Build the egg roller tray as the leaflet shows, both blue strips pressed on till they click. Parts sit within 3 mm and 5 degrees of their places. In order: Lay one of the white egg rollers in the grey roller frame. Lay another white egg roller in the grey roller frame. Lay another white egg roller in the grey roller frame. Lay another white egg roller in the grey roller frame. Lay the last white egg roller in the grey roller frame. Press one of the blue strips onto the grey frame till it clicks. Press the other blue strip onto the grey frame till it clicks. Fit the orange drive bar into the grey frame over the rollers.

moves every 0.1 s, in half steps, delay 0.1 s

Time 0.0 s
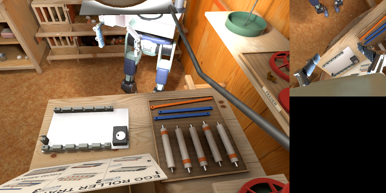C551 R480603388500600499594500465138e506492461

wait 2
R504504501
R510512505502498501500
R516518510506496500500e494502494
R522524512506496500500e489504493
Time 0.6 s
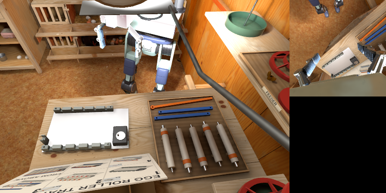C551 R481604389500600501594501466138e506492461

R527530515509496501500e489504491
R534534517509494501500e488506489
R537536518509492501500e486504490
R541536523509492501500e483506491
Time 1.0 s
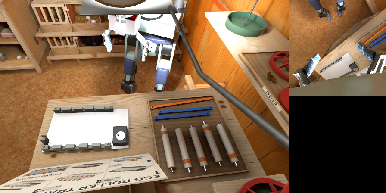C551 R488611392498600507595504470138e504493459

R545536524508490500500e481506491
R549534525506488500500e479506492
R553532523504488501500e477506494
R555528523502488499500e475506495
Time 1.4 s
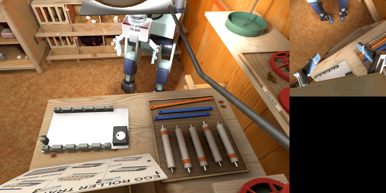C551 R498619397496599512597506478138e500494457

R555522523501486498500e472506498
R553516522499486496500e471506501
R554512519497486497500e471506502
R553506515495486497500e471504502
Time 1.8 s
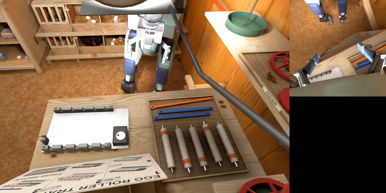C551 R509624402496599512599506488138e494495456

R550502514494488495500e472504504
R545498509492488494500e475504508
R540496509492490494500e476504510
R536494508493492496500e478504509
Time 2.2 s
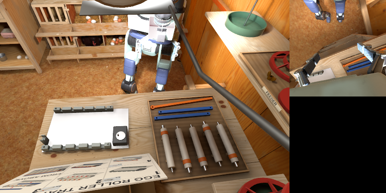C551 R520624405497600506600503497138e489496457

R530492503493492496500e481504508
R526492503493492496500e483504507
R518494503e487502504
R511496503498498499500e490502503
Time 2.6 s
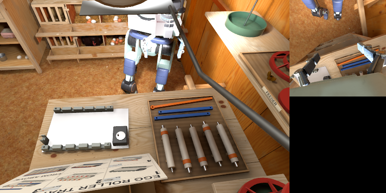C551 R526622406499600501600501503138e485497459

hold
R502500501
hold
hold
hold
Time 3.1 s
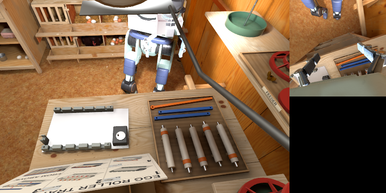C551 R527622407500600500600500503138e484497459

Re489504497
Re465516490
Re447530483
Re439538479
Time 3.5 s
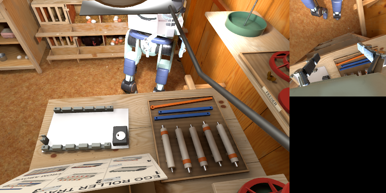C551 R527622407500600500600500503138e481499458

Re436544476
Re438548475
Re440552474
Re439558473
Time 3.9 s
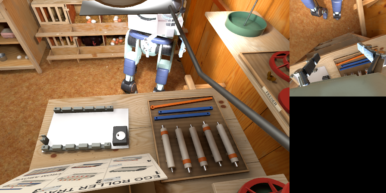C551 R527622407500600500600500503138e468508453

Re443564469
R502500499e446572466
Re451574469
Re455578470
